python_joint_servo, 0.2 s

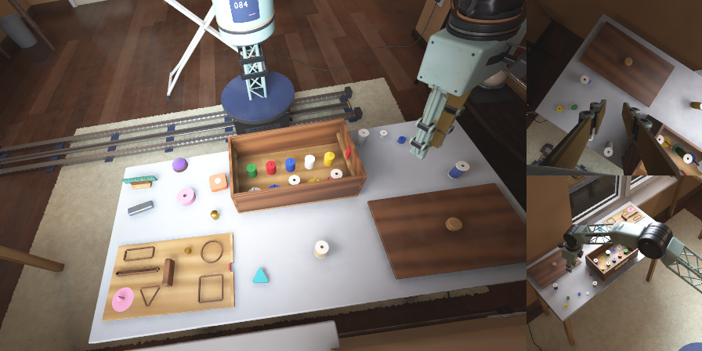R joints -19 63 60 1 49 -6, 1038 343 892, 13 6 -99, 41 -91 0, 41. Torso joints 160. Camera 1353 -27 1363, -54 -2 -84, 13 99 -10
arm.servo_j([-0.325, 1.096, 1.052, 0.015, 0.853, -0.112])
arm.gripper.move(0.041)
torso.move(0.160)

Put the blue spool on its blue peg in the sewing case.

arm.servo_j([-0.379, 1.135, 0.987, -0.014, 0.846, 0.055])
arm.gripper.move(0.044)
